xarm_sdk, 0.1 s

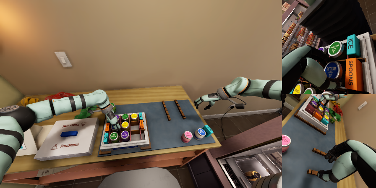R 411 -408 203, 0 0 -100, 42 91 0, 31, tips 13 18 104, 18 61 105, 4 61 105. L 398 119 101, 0 0 -100, 76 64 0, 42, tips 13 -12 104, 18 -66 105, 3 -66 105. Base. Camera 100 -10 647, 72 -8 -69, -10 -99 0
right.set_servo_cartesian([411.2, -408.2, 203.1, -180.0, -0.1, 155.4])
right.set_gripper_position(325)
right.move_thumb(12.6, 17.6, 104.4)
right.move_index(18.1, 60.9, 105.2)
right.move_middle(3.7, 61.1, 105.4)
left.set_servo_cartesian([397.7, 119.0, 100.8, -180.0, 0.0, 130.1])
left.set_gripper_position(442)
left.move_thumb(13.1, -11.7, 104.4)
left.move_index(17.8, -66.3, 105.5)
left.move_middle(3.1, -66.1, 104.8)
base.move(0.0, 0.0, 0.0)

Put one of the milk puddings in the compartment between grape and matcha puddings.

right.set_servo_cartesian([411.8, -408.0, 202.9, -180.0, -0.1, 155.4])
right.set_gripper_position(326)
right.move_thumb(12.9, 17.3, 104.5)
right.move_index(18.0, 60.5, 105.2)
right.move_middle(3.7, 60.8, 105.3)
left.set_servo_cartesian([398.1, 119.1, 98.7, -180.0, 0.0, 130.1])
left.set_gripper_position(284)
left.move_thumb(14.2, -33.9, 99.6)
left.move_index(17.1, -50.7, 102.6)
left.move_middle(4.0, -57.8, 103.0)
base.move(-0.1, 0.1, 0.0)
